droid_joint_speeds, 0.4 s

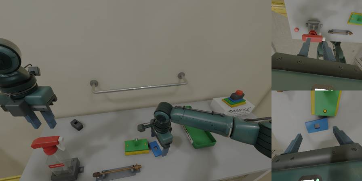R joints 63 29 -87 91 66 -82 -47, 451 -107 847, 0 -1 -100, 93 36 0, 92. L joints 111 67 -101 122 103 -93 55, 366 271 1096, -2 -1 -100, 0 -100 1, 36. Torso joints 462. Base. Head 0 37. Camera 116 0 1405, 80 0 -60, 0 -100 0

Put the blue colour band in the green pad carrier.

[-0.11, -0.09, -0.03, -0.19, -0.06, 0.13, -0.04, 0.16, 0.00, 0.00, 0.00, 0.00, 0.00, 0.00, 0.00, 0.67, 0.000, 0.000, 0.000, 0.000, 0.00, 0.00]
